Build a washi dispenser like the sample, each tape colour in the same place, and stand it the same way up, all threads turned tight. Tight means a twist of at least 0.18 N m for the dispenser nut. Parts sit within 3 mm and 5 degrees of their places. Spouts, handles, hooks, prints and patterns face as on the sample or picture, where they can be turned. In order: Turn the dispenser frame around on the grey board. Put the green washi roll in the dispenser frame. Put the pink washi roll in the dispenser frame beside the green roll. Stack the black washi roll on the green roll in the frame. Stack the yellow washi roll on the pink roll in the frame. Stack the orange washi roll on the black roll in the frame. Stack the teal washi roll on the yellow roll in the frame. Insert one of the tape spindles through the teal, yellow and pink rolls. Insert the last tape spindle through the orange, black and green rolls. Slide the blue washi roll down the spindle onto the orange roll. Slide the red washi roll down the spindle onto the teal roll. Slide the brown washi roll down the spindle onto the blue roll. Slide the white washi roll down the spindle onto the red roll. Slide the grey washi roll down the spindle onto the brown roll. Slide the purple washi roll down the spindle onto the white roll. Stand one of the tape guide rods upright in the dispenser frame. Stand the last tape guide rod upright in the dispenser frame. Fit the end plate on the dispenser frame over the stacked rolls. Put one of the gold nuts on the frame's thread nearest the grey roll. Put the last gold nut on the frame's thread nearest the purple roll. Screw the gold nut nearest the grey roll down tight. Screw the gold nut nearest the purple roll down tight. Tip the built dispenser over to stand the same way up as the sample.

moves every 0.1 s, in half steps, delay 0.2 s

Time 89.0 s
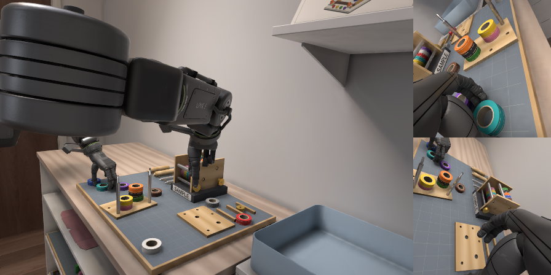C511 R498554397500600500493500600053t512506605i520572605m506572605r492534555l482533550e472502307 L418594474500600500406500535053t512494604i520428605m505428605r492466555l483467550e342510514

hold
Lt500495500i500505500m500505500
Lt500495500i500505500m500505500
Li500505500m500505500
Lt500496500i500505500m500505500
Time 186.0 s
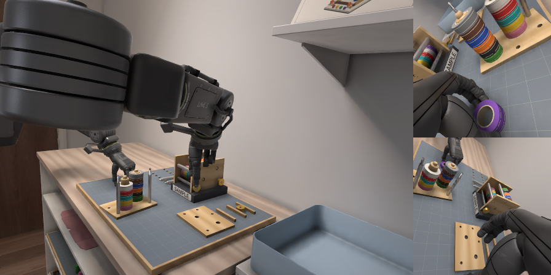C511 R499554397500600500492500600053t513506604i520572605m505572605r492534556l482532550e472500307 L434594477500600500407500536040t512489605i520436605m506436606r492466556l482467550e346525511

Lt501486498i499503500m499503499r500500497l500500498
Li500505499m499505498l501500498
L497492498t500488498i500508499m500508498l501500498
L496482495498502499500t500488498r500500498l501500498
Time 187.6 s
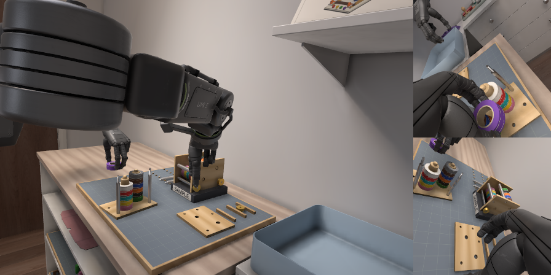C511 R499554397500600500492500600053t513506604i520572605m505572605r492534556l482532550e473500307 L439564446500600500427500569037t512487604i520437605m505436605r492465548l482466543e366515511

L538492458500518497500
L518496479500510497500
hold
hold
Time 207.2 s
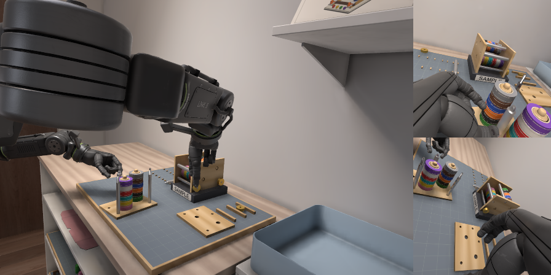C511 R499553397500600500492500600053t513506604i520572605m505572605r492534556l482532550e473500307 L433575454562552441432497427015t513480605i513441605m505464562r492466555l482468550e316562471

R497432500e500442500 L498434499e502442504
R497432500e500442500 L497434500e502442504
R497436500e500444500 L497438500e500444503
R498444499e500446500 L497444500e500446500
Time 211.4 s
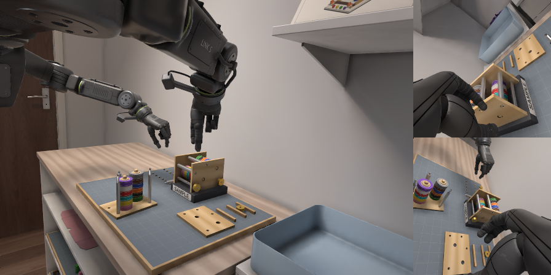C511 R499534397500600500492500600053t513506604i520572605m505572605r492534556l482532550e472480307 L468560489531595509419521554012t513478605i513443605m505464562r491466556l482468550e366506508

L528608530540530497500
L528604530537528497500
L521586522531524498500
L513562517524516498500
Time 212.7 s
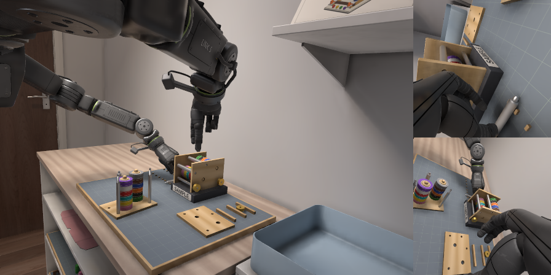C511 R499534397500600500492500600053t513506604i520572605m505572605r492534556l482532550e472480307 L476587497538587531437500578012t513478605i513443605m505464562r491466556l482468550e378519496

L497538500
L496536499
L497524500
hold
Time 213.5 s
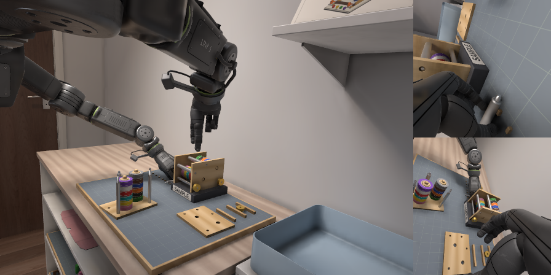C511 R499534397500600500492500600053t513506604i520572605m505572605r492534556l482532550e472480307 L476594497538587532437500578012t512478605i513443605m505464562r491466556l482468550e380523491

Lt501495500i500503501
hold
Lt500494500i500504500
Lt500494500i500507500
Lt500495500i501507500
Lt500499499i501508499
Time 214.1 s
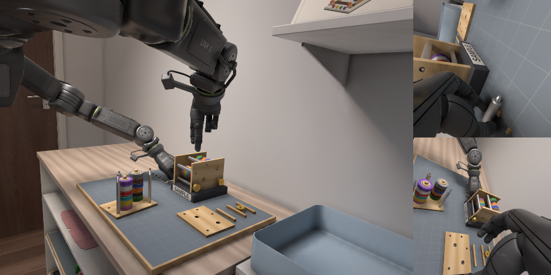C511 R499534397500600500492500600053t513506604i520572605m505572605r492534556l482532550e473480307 L476594497539587531437500578007t512474605i513445606m505464562r491466556l482468550e380523491

Li501510499
Li502511498
Li502511498
L495504504500498500500t501494499i502510497r500500499
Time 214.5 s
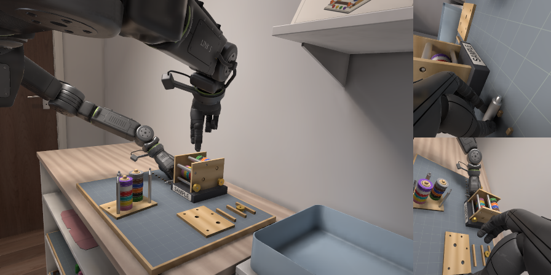C511 R499534397500600500492500600053t513506604i520572605m505572605r492534556l482532550e473480307 L476594497539587531437500578005t512474605i513448607m505464562r491466556l482468550e380523491

Lt501492498i502511496m500500498r500500497l501499498
Lm500500497
Ll501500498
Lm500500497r500500498l500500498
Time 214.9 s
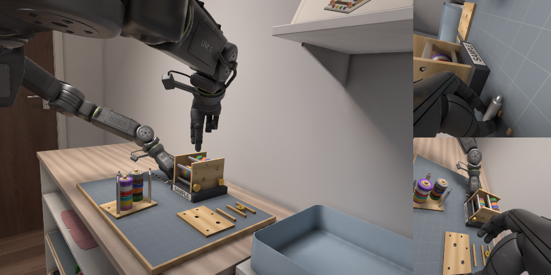C511 R499534397500600500492500600053t513506604i520572605m505572605r492534556l482532550e473480307 L476594497539587531437501577003t512472604i513451606m505464561r491466554l482467549e380523491

Lr500500498l500500498
hold
L496500502m500500498r500499498l500499498
L496496502
L494486501500500500500e498486513
L494472498498498499500e492478521
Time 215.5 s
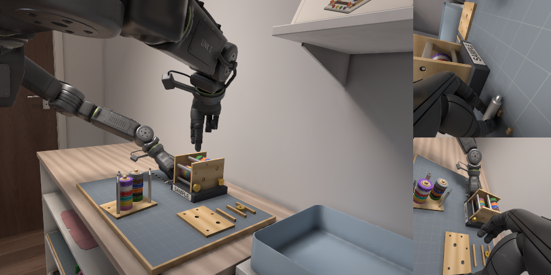C511 R499534397500600500492500600053t513506604i520572605m505572605r492534556l482532550e473480307 L476594497539587531436501577002t512472604i513451606m505463557r492466550l482466545e380523491

L491452491492494497500t500495499i501507498r500499499
L484432481484486498500l500500501
L477412471475478497500r500500501
L470396463466472495500m500500501
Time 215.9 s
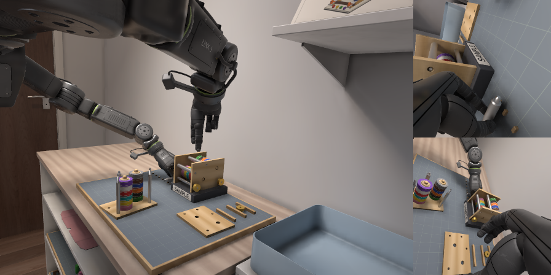C511 R499534397500600500492500600053t513506604i520572605m505572605r492534556l482532550e472480307 L475590497539587530435502576003t512473604i513452606m505463556r492465549l482466545e377519496

L466386455462468495500
L465380453459466492500t501493498
L464378451459466492500t501492498i501507498
L465376453459466492500i501508498
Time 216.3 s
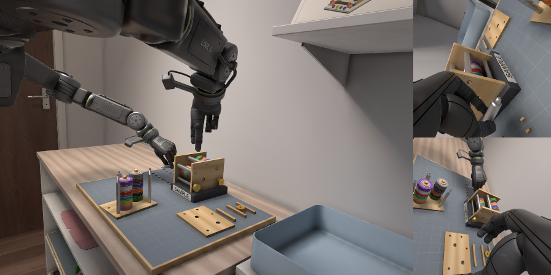C511 R499534397500600500492500600053t513506604i520572605m505572605r492534556l482532550e472480307 L471574491537591521425516564003t512473605i513452606m505463557r492465551l482466546e368510505

L465384453457466494500t501491498m500500499r500500499
L465396453457466494500l500500499
L466418455459466492500t501492498m500500498
L465446457460466493500i501509497r500499499
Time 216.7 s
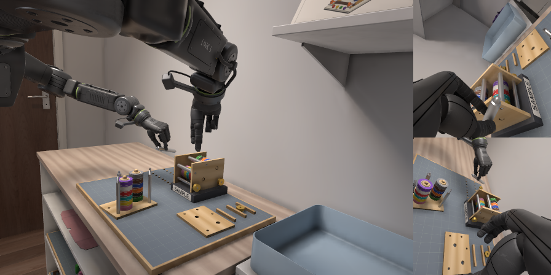C511 R499534397500600500492500600053t513506604i520572605m505572605r492534556l482532550e472480307 L466555483537592508415531543003t512473605i513452606m505463556r492465550l482466546e358510508

L466470458460466493500
L466488455460464493500
L466496455459464492500
L466498455459464492500
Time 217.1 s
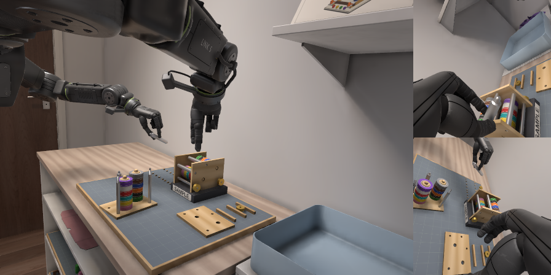C511 R499534397500600500492500600053t513506604i520572605m505572605r492534556l482532550e473480307 L461547476540592494410540519003t512473605i513452606m505463555r492464549l482466545e351517505

L466500455460466493500
L466500455460466493500
L466502455460466493500t501493498i501507498
L466502455460464493500m500500501
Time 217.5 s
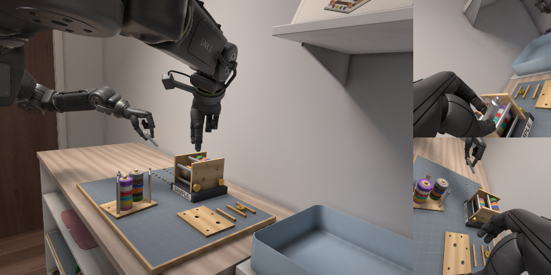C511 R499534397500600500492500600053t513506604i520572605m505572605r492534556l482532550e473480307 L456547468545587483411545492003t512473605i513452606m505463555r492464549l482466545e344529497

L465502453460466493500
L465500453460466493500t501492498i501508497
L464500454460466493500i501509497
L464502454460464493500i501508498
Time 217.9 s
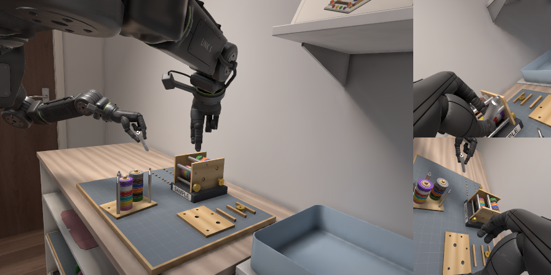C511 R499534397500600500492500600053t513506604i520572605m505572605r492534556l482532550e473480307 L451547461552581473416543466003t512473605i513452606m505463556r492464549l482466545e338539485

L464502454460464493500t501493498i501507498r500501500e464552397
L465502453460464493500t501492498e465546391
L465502453460466493500t501493498
L465502453460466493500t501494498i501506498r500500501l501500501
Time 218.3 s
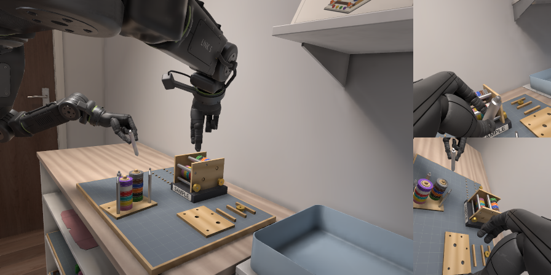C511 R499534397500600500492500600053t513506604i520572605m505572605r492534556l482532550e473480307 L446547453561572467426535442003t512473605i513452606m505463556r492465549l482466545e332548469

L465502453460466493500m500500501
L465504453460464493500
L465518453460464493500
L465538453460466493500
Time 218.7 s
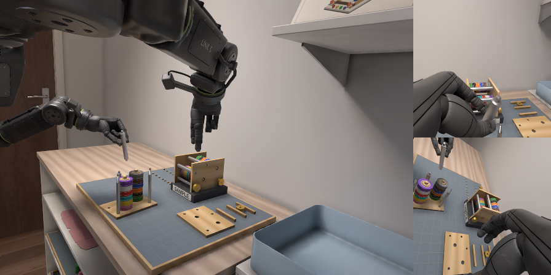C511 R499534397500600500492500600053t513506604i520572605m505572605r492534556l482532550e473480308 L441547445569563464440522423003t512473604i513451606m505463556r492465550l482466545e326553449

L467564457465470494500e450480385
L473588463471474496500e455478415
L480606473480482498500e467480439
L487612483487490498500e481486454
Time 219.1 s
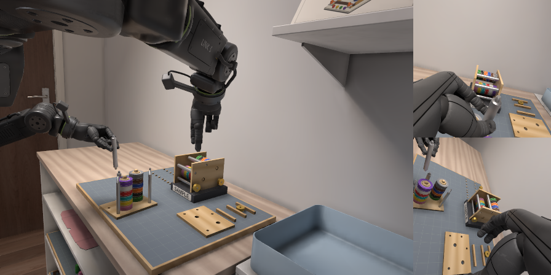C511 R499534397500600500492500600053t513506604i520572605m505572605r492534556l482532550e473480308 L437553438578553466456506410003t512473604i513451606m505463557r492465550l482466546e318551430

L493600493e493490465
L495578496e499496477
L496550499i501507498e503498485
L497526500t501493498i501508497e503500492
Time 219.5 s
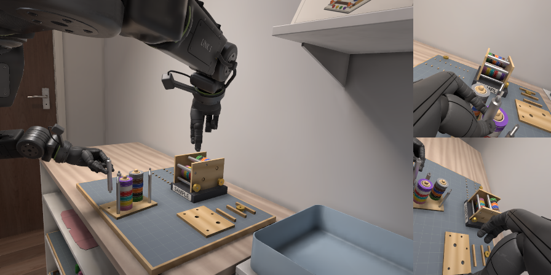C511 R499534397500600500492500600053t513506604i520572605m505572605r492534556l482532550e473480308 L435570436580549467462500408003t512473604i513451606m505463557r492465550l482466546e316549424

Lt501494499i501507498e502500497
hold
Li501506498
hold
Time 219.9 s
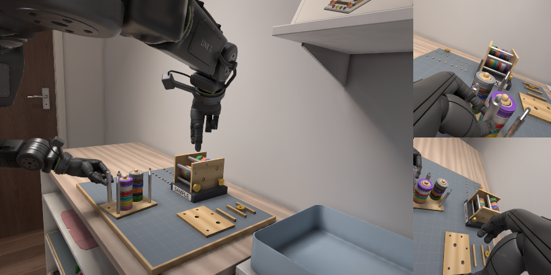C511 R499534397500600500492500600053t513506604i520572605m505572605r492534556l482532550e473480308 L435574435580549467462500408003t512473605i513452606m505463557r492465550l482466546e316549423

hold
L497502500
L497504500502498501500
L496510502500498503500
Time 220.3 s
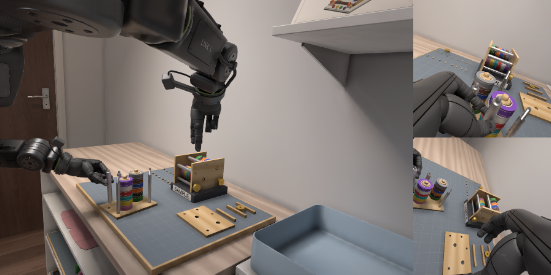C511 R499534397500600500492500600053t513506604i520572605m505572605r492534556l482532550e473480308 L435574435580549467462500408003t512473605i513452606m505463557r492465550l482466546e316549423

L496512505499500504500
R497498500 L496512505499500504500
L498510503
hold
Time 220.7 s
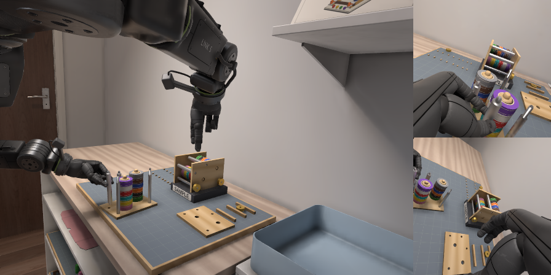C511 R499534397500600500492500600053t513506604i520572605m505572605r492534556l482532550e473480308 L435576436580551467462499407003t513473605i513452606m505463557r492465550l482466546e317549423

hold
L497500500
hold
hold
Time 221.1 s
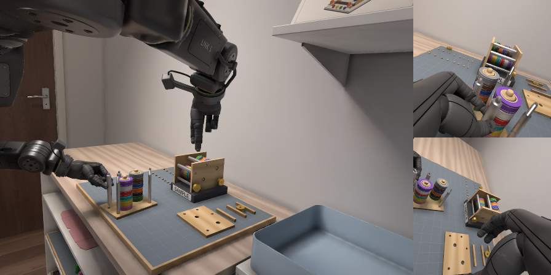C511 R499534397500600500492500600053t513506604i520572605m505572605r492534556l482532550e473480308 L435577436579552467462499407003t513473605i513452606m505463557r492465550l482466546e317549423

L496502499
L494504498
L495506496
L497506498
L497508500
L499508502
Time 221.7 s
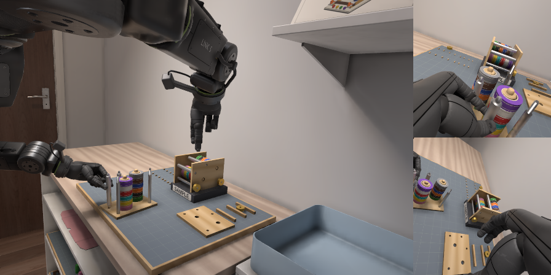C511 R499534397500600500492500600053t513506604i520572605m505572605r492534556l482532550e473480308 L435578436579552467462499407003t513473605i513452606m505463557r492465550l482466546e317549422

L499508502
L499506502
L499504502
hold
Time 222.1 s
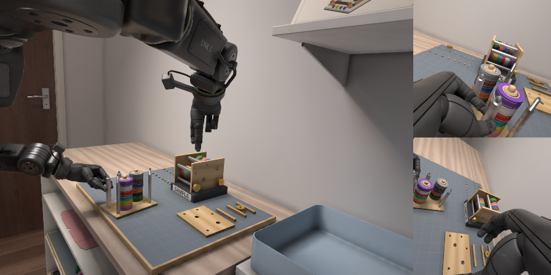C511 R499534397500600500492500600053t513506604i520572605m505572605r492534556l482532550e473480308 L435579436579552467462499407003t513473605i513452606m505463557r492465550l482466546e317549422

hold
hold
Rt500499500i500502500
Rt500490500i500512498m500507499r500500503l501500501
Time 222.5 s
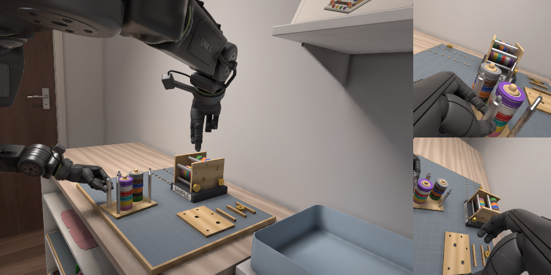C511 R499534397500600500492500600053t513506604i520572605m505572605r492534556l482532550e473480308 L435580436579552467462499407003t513473605i513452606m505463557r492465550l482466546e317549422

Rt500477496i499526492m500520495r498508525l501499511
Rt499469489i498532487m499529491r496537541l497517533
Rt498474486i498525487m498527489r496569529l493553532
Rt498484488r496567508l491571507
Rt501493493i499505496m499510493r502541492l492554488
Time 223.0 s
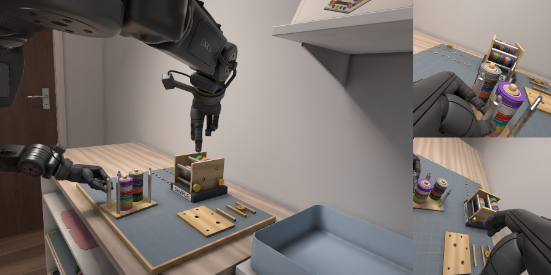C511 R499534397500600500492500600081t512480599i519601596m505596599r488553592l481538576e473480308 L435580436579552467462499407003t513473605i513452606m505463557r492465550l482466546e317549422

Rr503515492l499525483
Rm500503498r502506496
Rt500505505i500494505m500494506r501494505l504492507 L497500500t500497499i501503499
Rt500510508i500488509m500489509r500489509l502490510 Lt499500500i500501500
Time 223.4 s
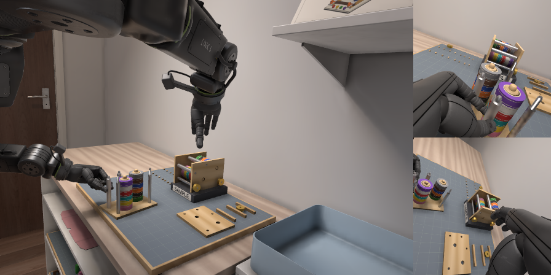C511 R499534397500600500492500600081t513469589i518610590m503610591r489608589l473603572e473480308 L435580436579552467462499407003t513473605i513452606m505463557r492465550l482466546e317549422

Rt500511508i500487509m500488509r500488509l501489510 Lt500501500i500499500
Rt500509506i500487509m500487508r500488508l500490507 Lt500502500i499498500
Ri500488507m500487506r500487505l501489507 Lt500502500
Rt500504502i500487505m500487504r500487503l501489506 Lt500503500i499497500
